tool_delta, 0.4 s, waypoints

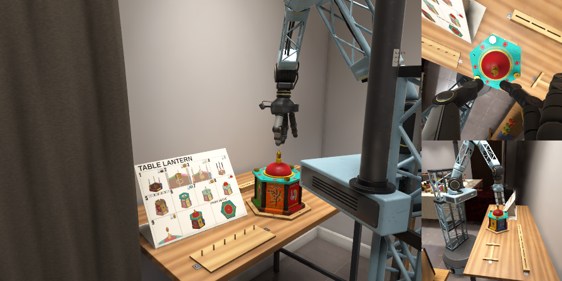R 293 268 1233, -5 100 -6, 50 8 86, 33, tips 0 -30 176, 30 123 158, 0 27 178, -30 121 160. Base. Camera 1377, 0 21 98, 100 2 0

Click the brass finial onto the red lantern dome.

R483486479497499500521t500488500i500502498m500512500r500504496 B500500500
